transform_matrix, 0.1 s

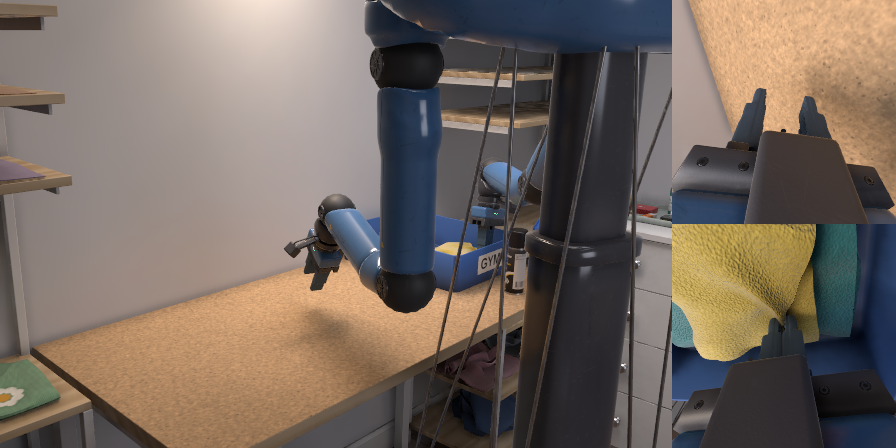R 579 -363 55, -12 15 -98, 27 -95 -18, 5. L 490 193 85, 56 -2 -83, -83 4 -56, 39. Base. Camera -892 813 615, 87 -42 -26, -44 -90 1
right matrix: 0.956 0.271 -0.116 0.579 0.286 -0.947 0.149 -0.363 -0.070 -0.176 -0.982 0.055; gripper: 0.005
left matrix: -0.038 -0.829 0.558 0.490 -0.999 0.035 -0.015 0.193 -0.007 -0.558 -0.830 0.085; gripper: 0.039
base: 0.000 0.000 0.000

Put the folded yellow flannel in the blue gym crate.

right matrix: 0.958 0.262 -0.115 0.577 0.278 -0.949 0.150 -0.363 -0.070 -0.176 -0.982 0.053; gripper: 0.006
left matrix: -0.038 -0.829 0.557 0.490 -0.999 0.035 -0.015 0.193 -0.007 -0.558 -0.830 0.085
